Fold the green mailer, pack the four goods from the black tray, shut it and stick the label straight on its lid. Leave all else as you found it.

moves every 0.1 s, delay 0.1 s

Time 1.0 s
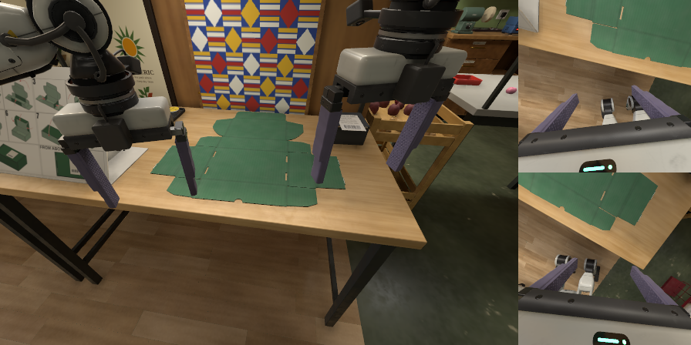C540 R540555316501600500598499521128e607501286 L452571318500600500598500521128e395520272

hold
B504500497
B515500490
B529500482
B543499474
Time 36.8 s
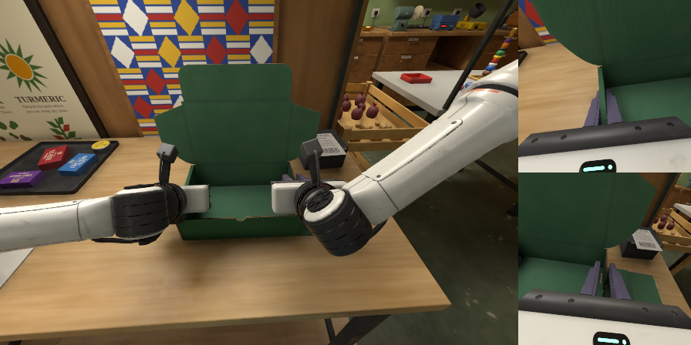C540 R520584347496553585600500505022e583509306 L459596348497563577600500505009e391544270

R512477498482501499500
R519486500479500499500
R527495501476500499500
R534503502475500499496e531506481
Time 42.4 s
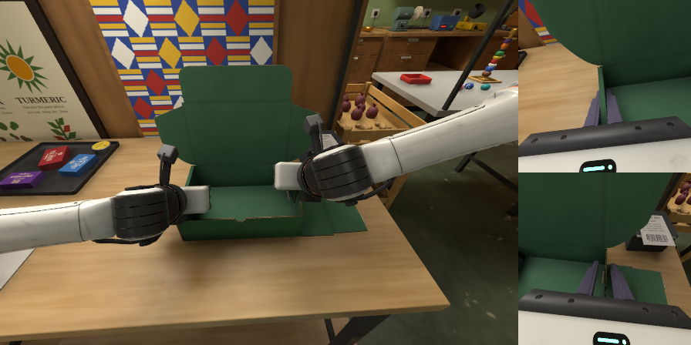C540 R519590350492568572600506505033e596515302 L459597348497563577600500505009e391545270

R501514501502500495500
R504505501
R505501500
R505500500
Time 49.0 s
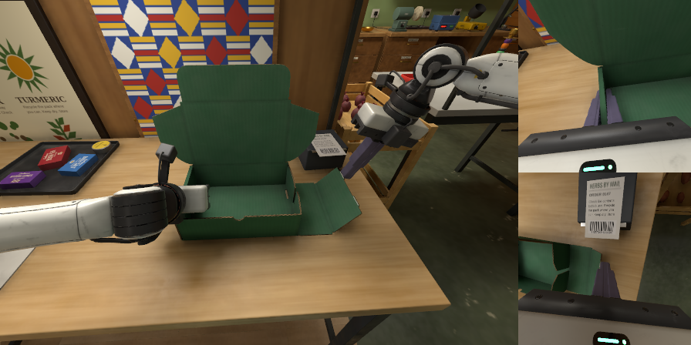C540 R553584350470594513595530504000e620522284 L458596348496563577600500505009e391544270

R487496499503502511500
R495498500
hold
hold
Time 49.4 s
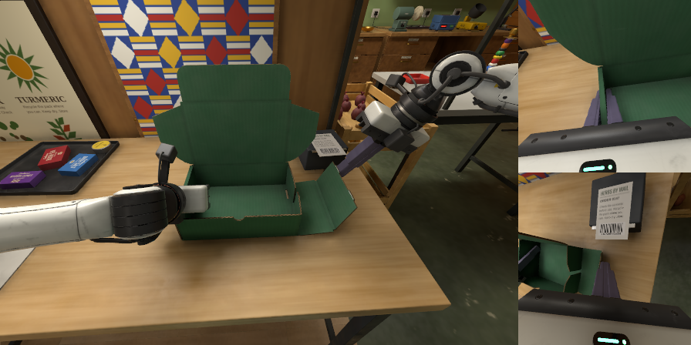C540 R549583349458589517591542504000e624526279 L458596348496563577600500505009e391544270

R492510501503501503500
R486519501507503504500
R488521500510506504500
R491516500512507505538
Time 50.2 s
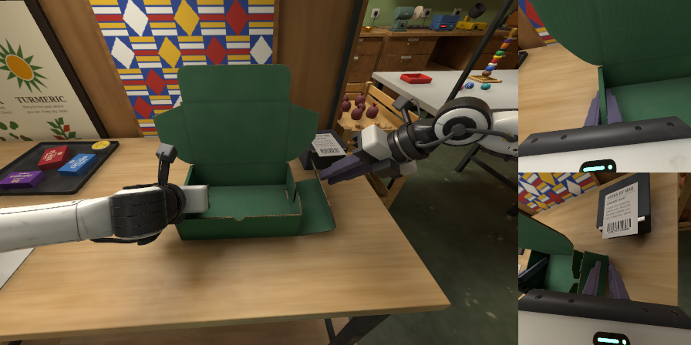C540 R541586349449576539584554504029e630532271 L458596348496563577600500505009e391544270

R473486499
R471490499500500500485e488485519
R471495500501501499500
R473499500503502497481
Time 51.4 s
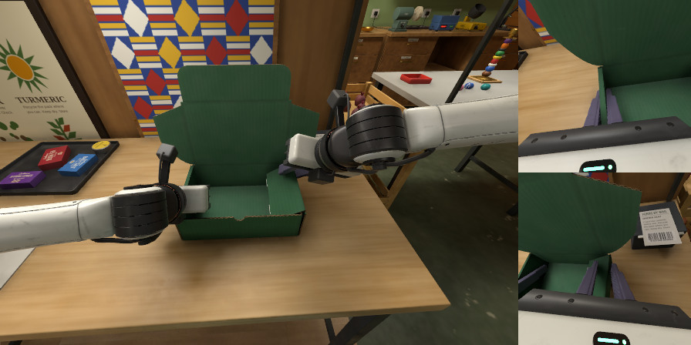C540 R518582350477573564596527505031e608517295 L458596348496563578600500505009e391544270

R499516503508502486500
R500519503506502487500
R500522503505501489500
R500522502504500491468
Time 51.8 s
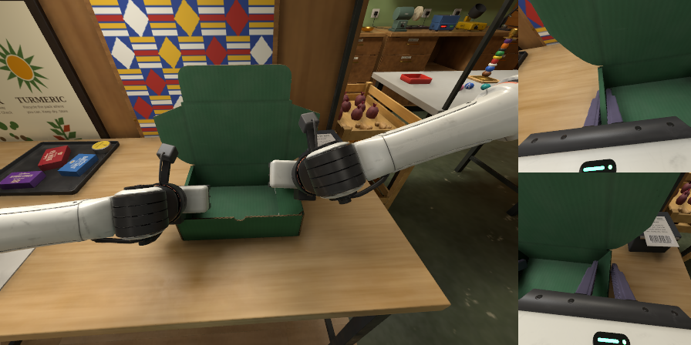C540 R517589351492568573600507505034e594515303 L458597348496563577600500505009e391544270

R503516501502500494500
R506508501
R506503501
R501502500499500500500
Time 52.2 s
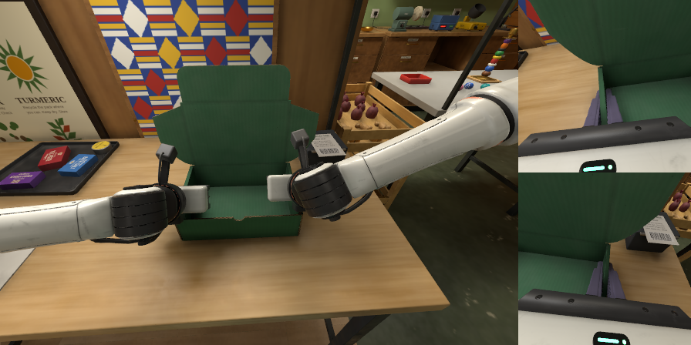C540 R519594351496566575600500505009e588517307 L458597348496563577600500505009e390544270

hold
hold
hold
R500503500499500500509
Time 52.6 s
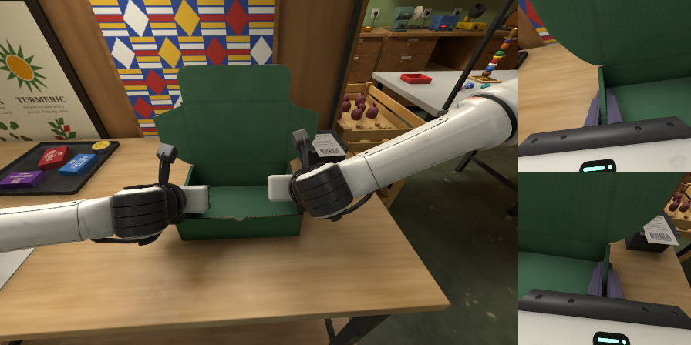C540 R519594351497566575600500504008e589517306 L458597348496563577600500505009e391544270

R501507500501500500500
R501511500504500500500
R501515501506500500500
R501517500504500500500
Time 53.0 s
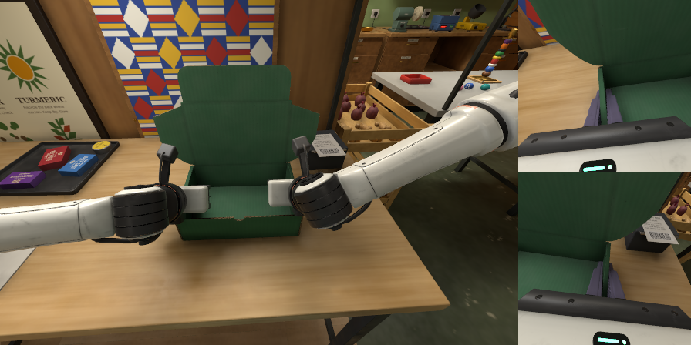C540 R519595351497562578600500504009e588518308 L458597348496563577600500505009e391544270

R501519500505500500500
R501521500507500500500
R501520500
R501519500508500500500
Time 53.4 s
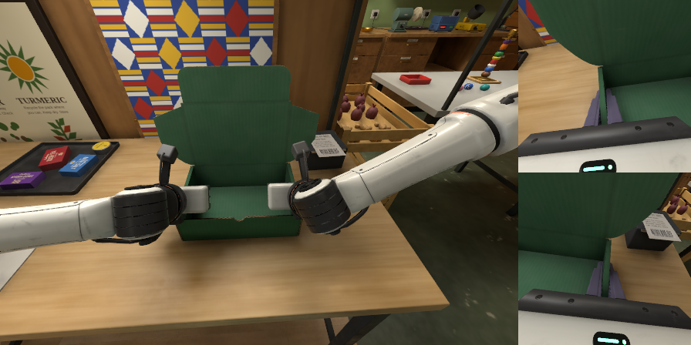C540 R519597352497562578600500504010e587520309 L458597349496563578600500505009e391545271

hold
R502518500507500499500
R503511500504500499500
R502504500502500499500
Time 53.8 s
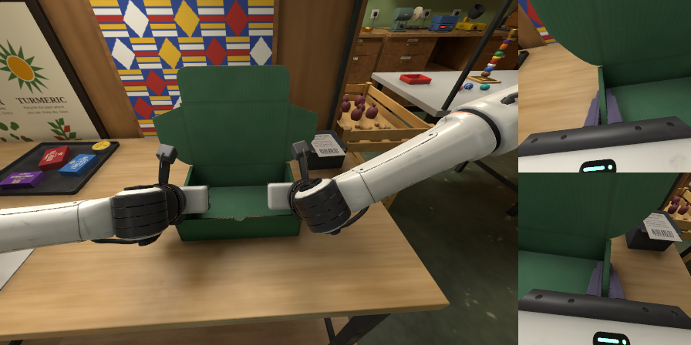C540 R519597352496563578600501505010e588520308 L458597348496563577600500505009e391545271

R501502501502500499500
hold
hold
R494501502503502500500 L494502506502501500500
R487500502503503500500 L487500509502503500500
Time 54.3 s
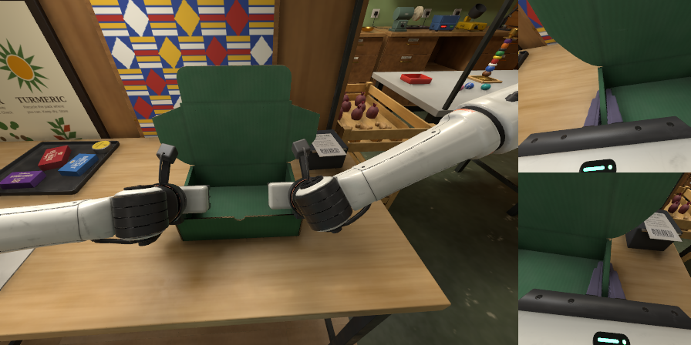C540 R519596351496563577600500505009e588519308 L458596348496563578600500505009e391544270

R479499503503504500500 L479500512502504500500
R475500503502505500500 L475501513502504500500
R472500504503505500500 L473501514502504500500
R471501502502505500500 L472502514501505500500
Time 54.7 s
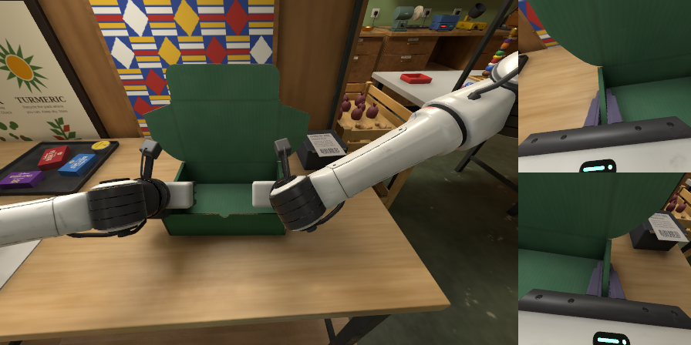C540 R512596352501563578600500499010e577520311 L451596352501562578600500499010e384543264

R472501503502506500500 L473501514501505500500
R474501503502505500500 L475502513501504501500
R478501502502504500500 L480501511502503500500
R482501501502503500500 L483501509502502500500
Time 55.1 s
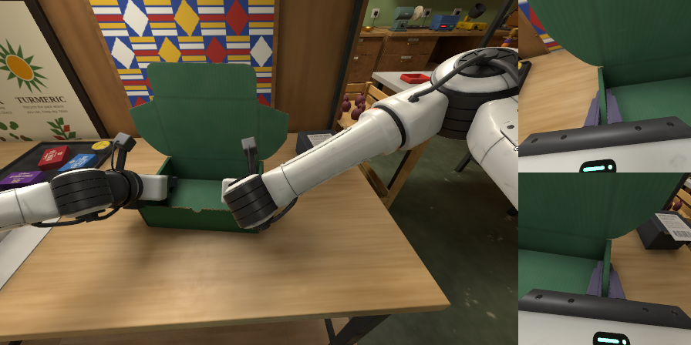C540 R500596353507563578600500491009e562522314 L439596358507563578600500491009e379541257

R489502501501502500500 L490502506502501500500
R496502501
hold
R499501501502500500500
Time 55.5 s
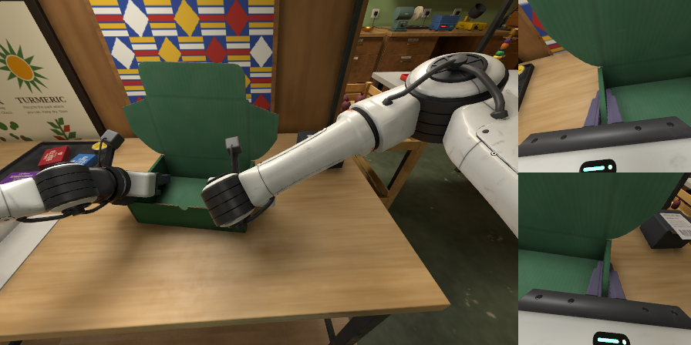C540 R495596353509563577599500488009e557523314 L435596360509563577599500488009e377540255

hold
hold
R499501501502500500517 L500502501501500500517
hold
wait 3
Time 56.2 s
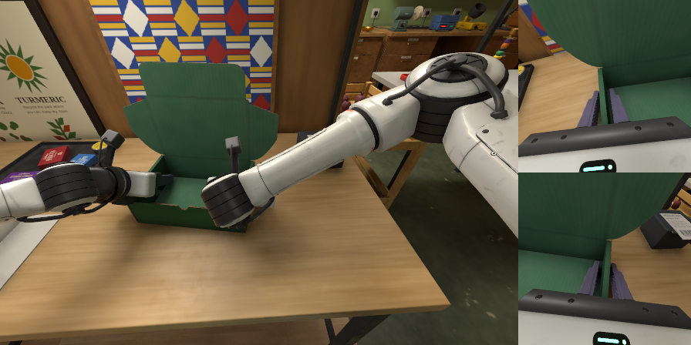C540 R495596353509562578599500488026e557523314 L435596360509563577599500488026e377540255

R501502500
R501499499 L499499500
R500486497 L499485498501499500500
R500470495500500500500 L498469495500499500500
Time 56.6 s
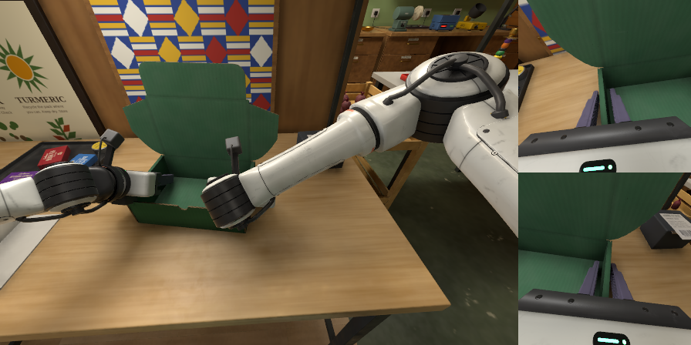C540 R495595352509562578599500488026e557523314 L435595359509563577599500488026e377540254

R500461493497500500500 L498460493498500500500
R501462492495500500500 L497461491494500501500e500472497
R507468488492500501500 L495465486488500502500
R516473482489500501500 L494469479482500502500
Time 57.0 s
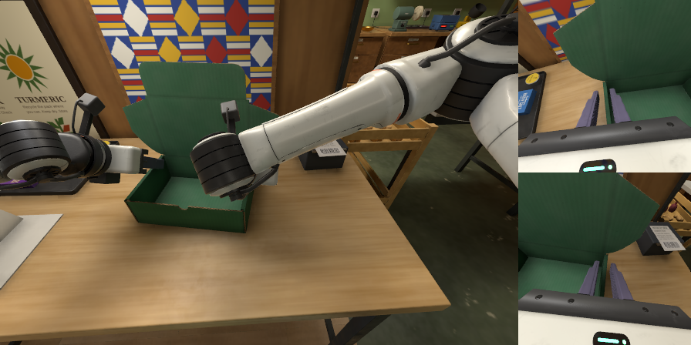C540 R496579349508567574599500489026e560515312 L433579356508567573599500489026e376531252

R526481476488500501500 L492475470477500502500
R533488471488500501500e539489490 L490481463473500503500
R538491468487500501500 L489483460471500503500
R540492466486500501500 L490485462472500503500
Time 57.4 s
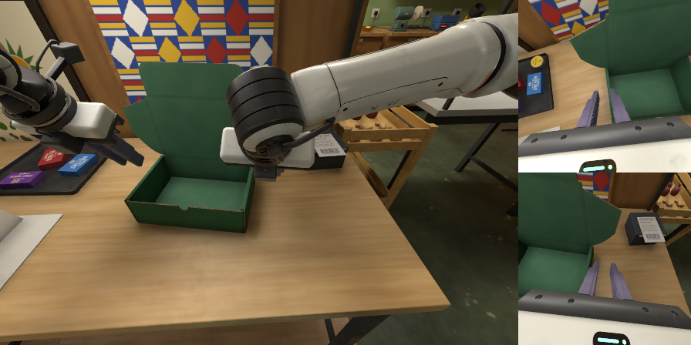C540 R508571337507579561599500489026e575509308 L429568342505589545599500489026e378520253

R540494466486501501500 L494491476482500502500
R540494466487501501500 L498497491
R540493465487500501500
R540493466486500501500
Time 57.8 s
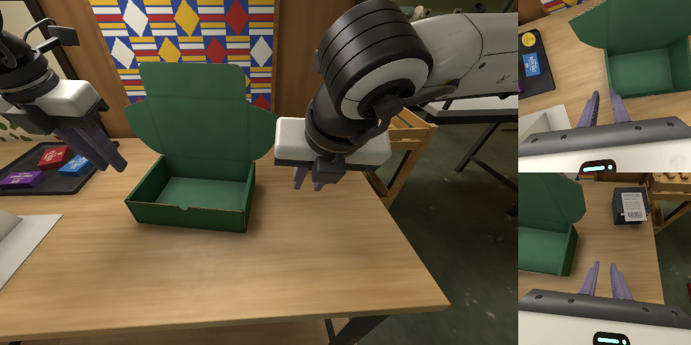C540 R525568322505589545599500489026e595509301 L427565333503597526599500488026e382514256

R537494469487501501500
R532495473489501501500
R522497481492500500500
R513499490495500499500e510501490
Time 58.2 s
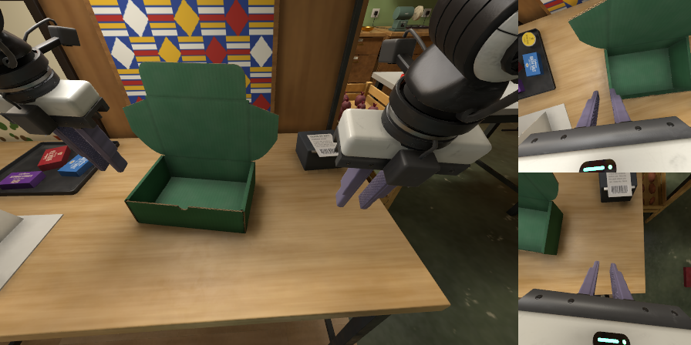C540 R540565310502596529599501489026e612514290 L427565334503597526599500489026e382515256

R506500496
R501500499499501500500
hold
hold
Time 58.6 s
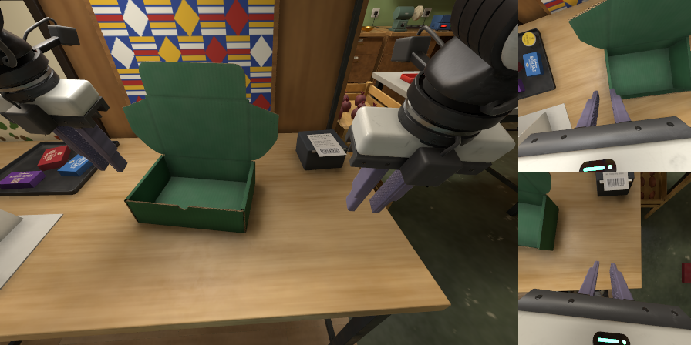C540 R542565308502597526599500489026e614514287 L427565334503597526599500489026e382514256

R500500500
R500497500e500497501 L500497500e501495500
R500492500e500492501 L500492500e501490500
R500486500e500486500 L500486500e500485500
R500481500e500481500 L500482500e500482500
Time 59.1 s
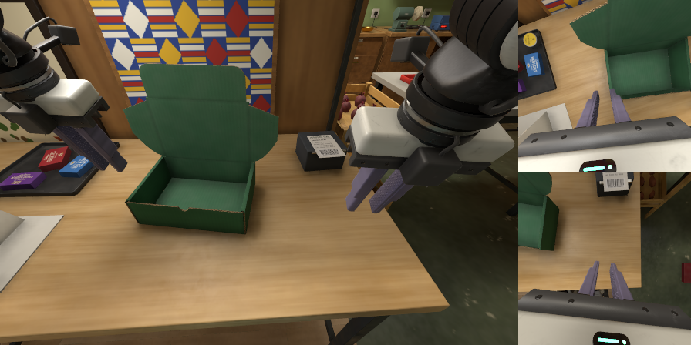C540 R542565308503597526599500489026e614514287 L427565334503597526599500489026e382514256

R500476500e499478500 L500477500e501478500
R500475500e499478500 L500475500e501478501
R501477500e500478500 L500476500e501479501
R500478500e500478500 L500478500e500478500
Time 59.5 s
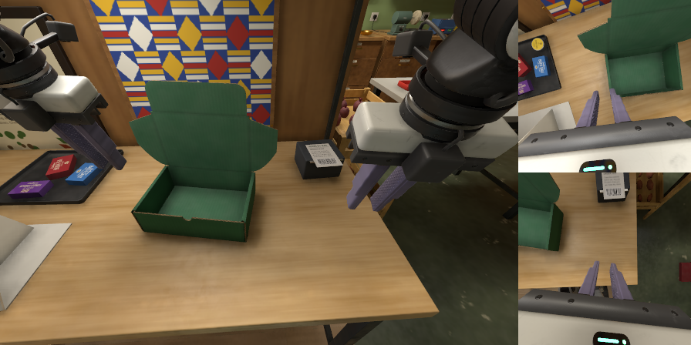C540 R542563308503597526599500489026e614514287 L427563334503597526599500489026e383513256

R500479500e499478500 L499479500e500478500
R500479500e499479500 L500479500e500479500
R500479500e500479500 L500480500e500480500
R500479501e500479500 L500479500e500479500
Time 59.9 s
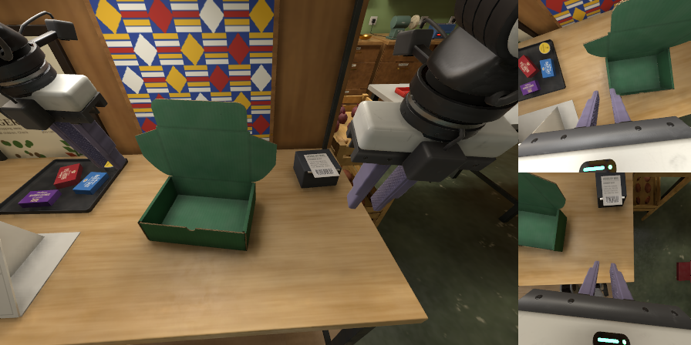C540 R542563308503597526599500489026e614513287 L427563334503597526599500489026e383513256

R500480500e500479500 L500479500e500479500
R500481500e500479500 L500480500e500479500
R500480500e500479500 L500480500e500479500
R500479500e500479500 L500480500e500479500
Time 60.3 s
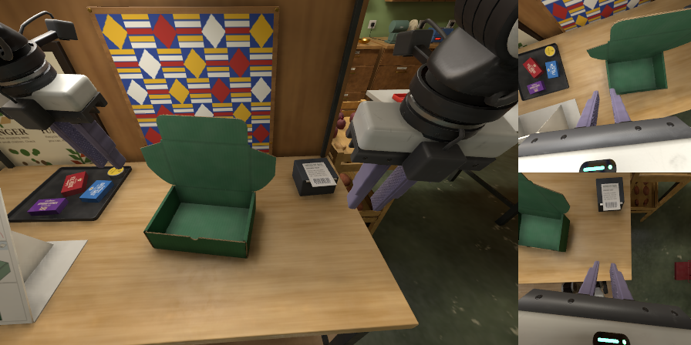C540 R542564308503597526599500489026e614513287 L427563334503597526599500489026e383513256

R500479500e500479500 L500479500e500479500
R500479500e500479500 L500479500e500479500
R500480500e500480500 L500481500e500480500
R500484500e500482501 L500484500e499482500
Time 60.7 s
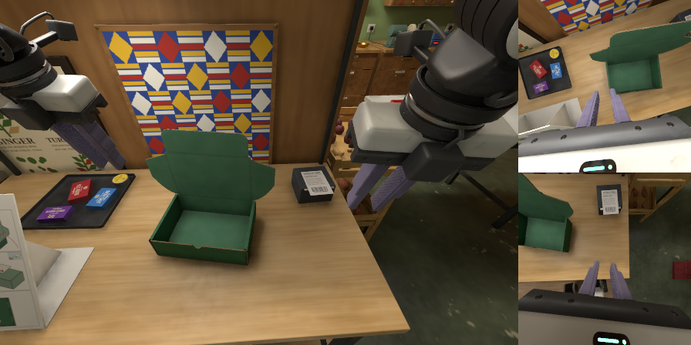C540 R542564308503597526599500489026e614513287 L427563334503597526599500489026e383513256

R500490500e500486501 L500489500e499486500
R500496500
hold
hold
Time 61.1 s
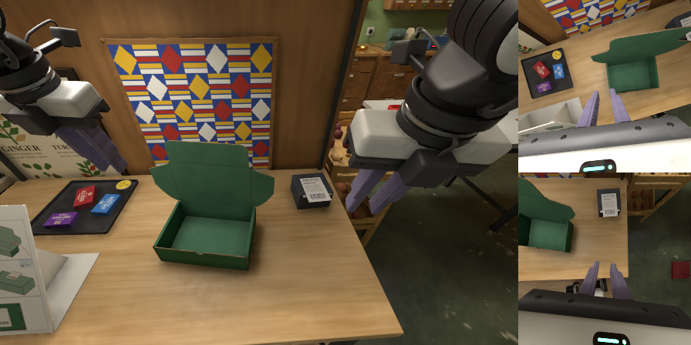C540 R542566308503597526599500489026e614514288 L427565334503597526599500489026e382514256

hold
R500499500
B499500501
B493500507
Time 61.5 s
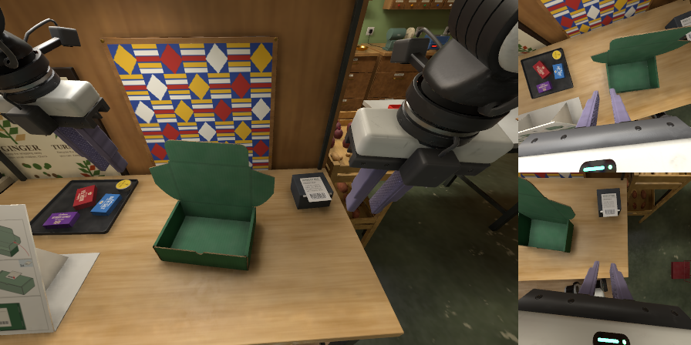C540 R542565308503597526599500489026e614514287 L427565334503597526599500489026e382514256

B483500519
L499499498 B471499534
L499498497 B459498547
R499499499 L499498497 B449497558
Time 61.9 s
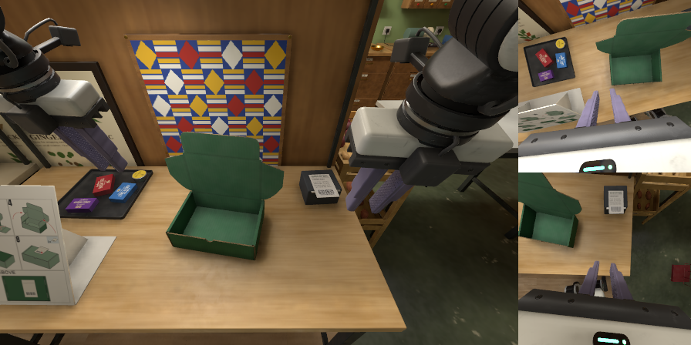C540 R542565308503597525599500489026e615514287 L427565334503597525599500489026e383514260

B443497565
L500499499 B440496570
L500500500 B440496570
B442496568
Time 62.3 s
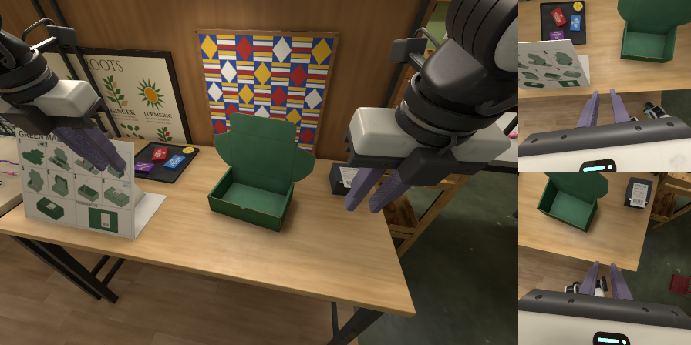C540 R542565308503597526599500489026e616514288 L427565333503597526599500489026e383514262

B447497562
B455498553
B464498542
L501501502 B476499528
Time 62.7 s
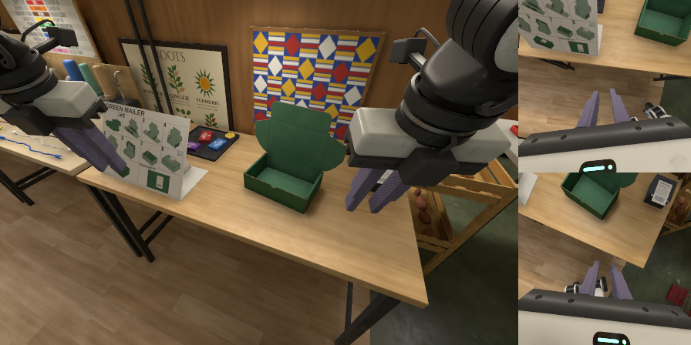C540 R542565308503597526599500489026e615514288 L427565334503596526599500489026e382515260

R501501501 B489500514
R501501501 L501501503 B501500505
B511500506
B519500513
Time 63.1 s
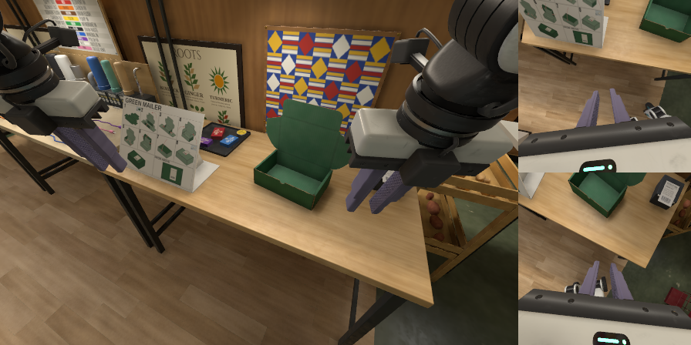C540 R542565308503597526599500489026e614514287 L427565334503596526599500489026e382514256

B527501520
R499500501 B535501527
B543501532
B549502537
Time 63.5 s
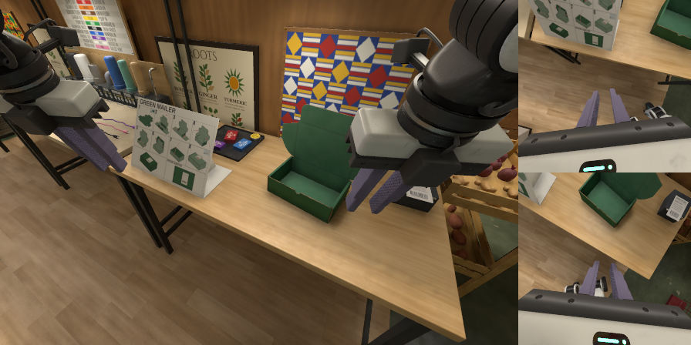C540 R542565308503597526599500489026e616514284 L427565334503597526599500489026e383514255

R499500501 B555502541
B560503545
L499500500 B563503547
B566503549
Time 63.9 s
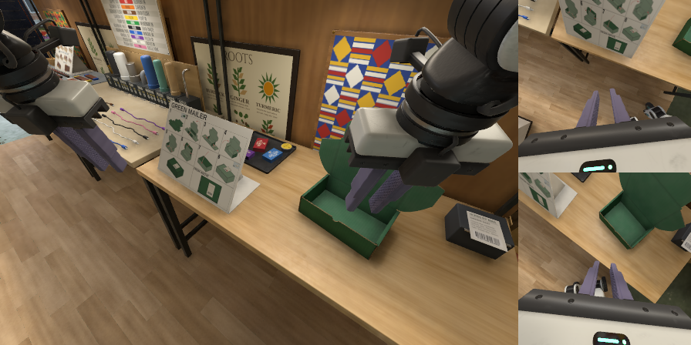C540 R542565308503597526599500489026e616514282 L427565334503597526599500489026e384514255

B568503551
B569503551
L499501500 B568503551
B566503549
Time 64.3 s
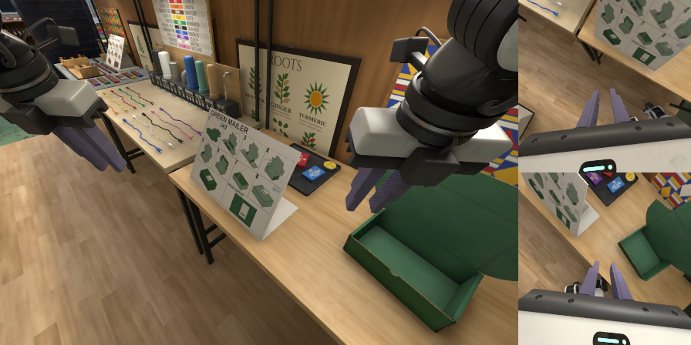C540 R542565308503597526599500489026e616514282 L427565333503597526599500489026e384514254

B563503547
B559503544
B554502540
B548502536
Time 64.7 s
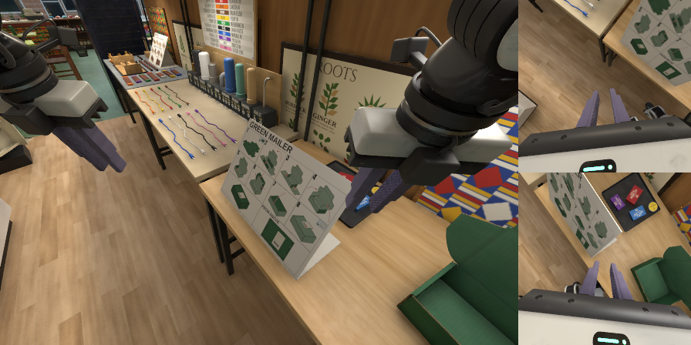C540 R542565308503597526599500489026e616514283 L427565333503597526599500489026e383514254

B541501531
B533501525
L501499499 B526500519
B518500513
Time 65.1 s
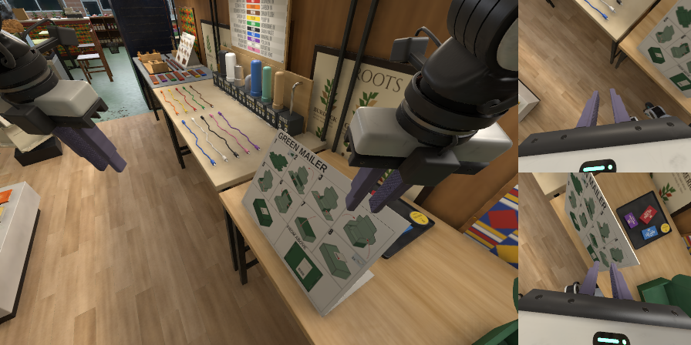C540 R542565308503597525599500489026e615514285 L427565333503597526599500489026e383514255

R501500499 L501499500 B509500507
B502500500
B499500493
B500500486
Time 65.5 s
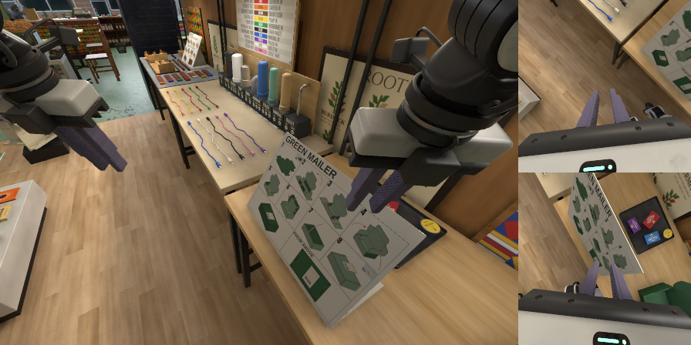C540 R542565308503597526599500489026e614514288 L427565334503597526599500489026e382514256

B502500480
B502500474
R501500500 L501500501 B502500467
B503500461
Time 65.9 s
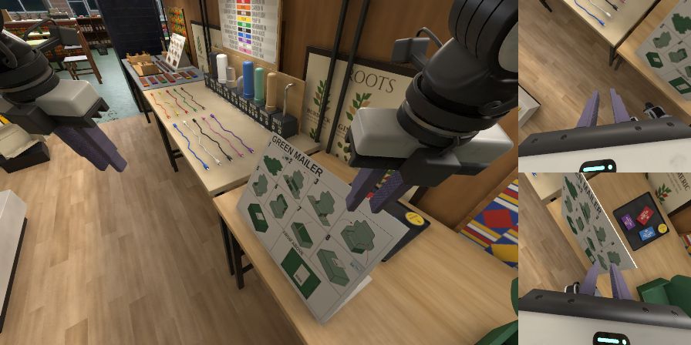C540 R542565308503597526599500489026e613514289 L427565334503597526599500489026e382514254

B503500455
B503500450
L501500500 B504500445
B504500440
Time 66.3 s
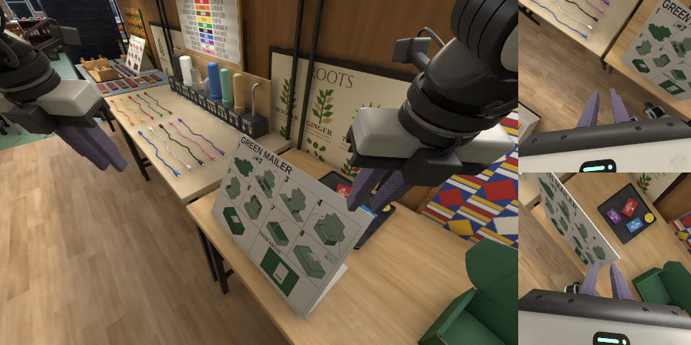C540 R542565308503597526599500489026e613514289 L427565334503597526599500489026e382514253

R501500500 B504499435
B504499431
B504500428
B504500425
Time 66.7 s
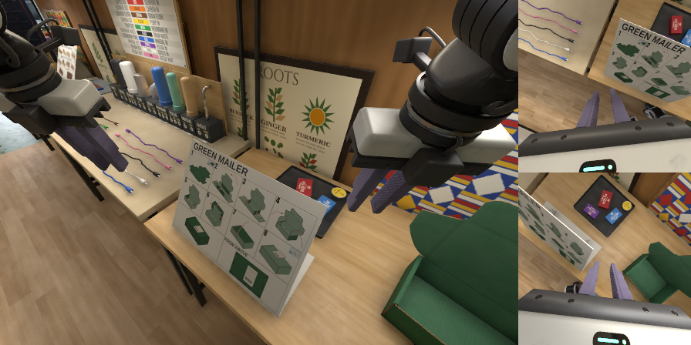C540 R543565308503597526599500489026e613514290 L427565334503597526599500489026e381514253

L500500500 B505500422
B505500420
B505500418
B505499417
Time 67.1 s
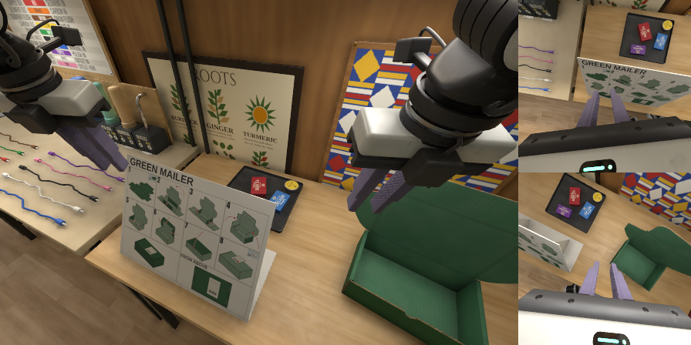C540 R543565308502597526599500489026e612514290 L427565334503597525599500489026e381514252

B505499417
B505500417
B505500418
B505500419
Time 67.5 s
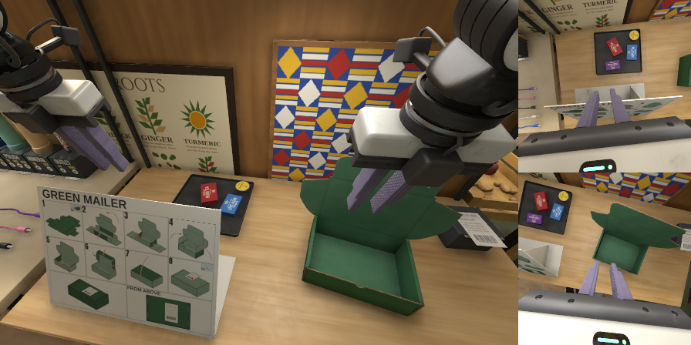C540 R543565308502597526599501489026e612514290 L427565334503597525599500489026e381514252

B505499421
B505499423
B504500426
B504500429
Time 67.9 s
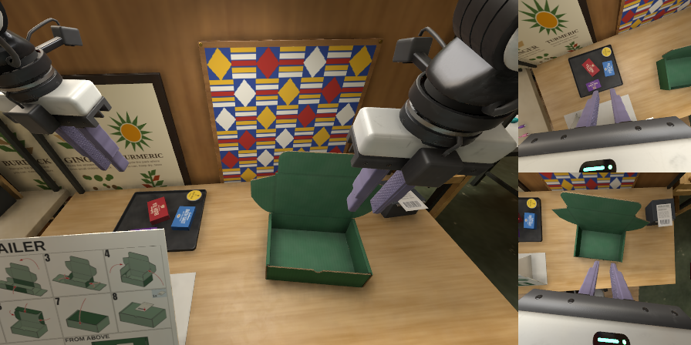C540 R543565308502597526599501489026e613514290 L427565334503597525599500489026e381514253

B504500432
B504500436
B504500441
B503500447
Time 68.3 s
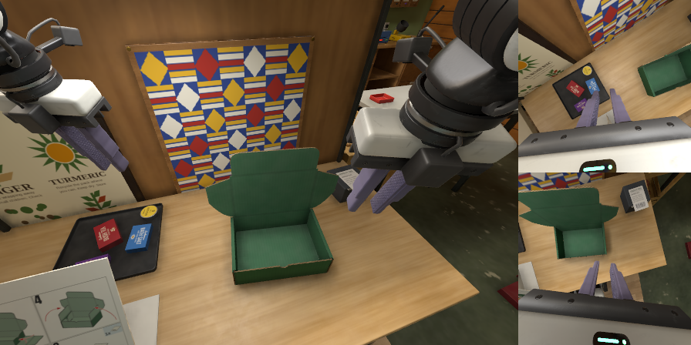C540 R543565308502597526599501489026e613514289 L427565334503597526599500489026e382514253

L499500500 B503500452
B503500457
B502500463
B502500469
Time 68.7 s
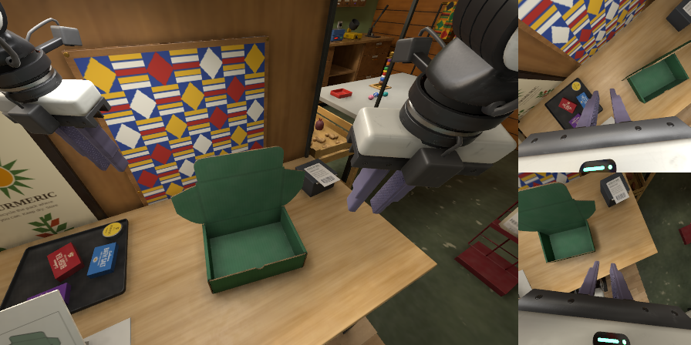C540 R543565308502597526599500489026e614515289 L427565334503597526599500489026e382514255

R499500500 L499500499 B502500475
L499500499 B501500482
L499500499 B500500489
hold
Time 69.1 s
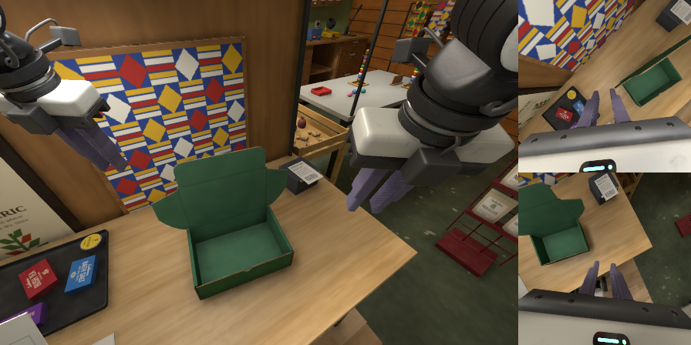C540 R542565308503597526599500489026e614514288 L427565334503597526599500489026e382514256

hold
hold
hold
hold
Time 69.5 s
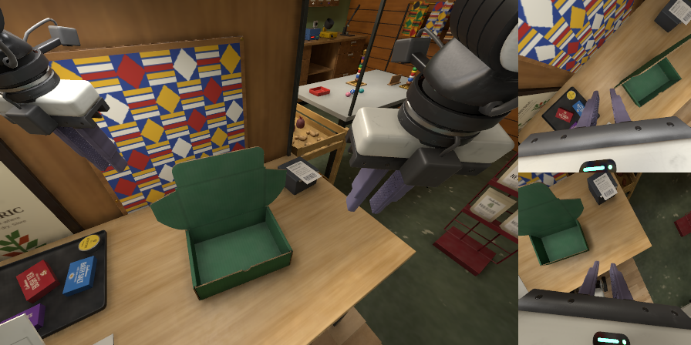C540 R542565308503597526599500489026e615514287 L427565334503597526599500489026e382514256

L483515494499493500511
L465530489498486499518
L459536487498483499500
L459535487498483499525
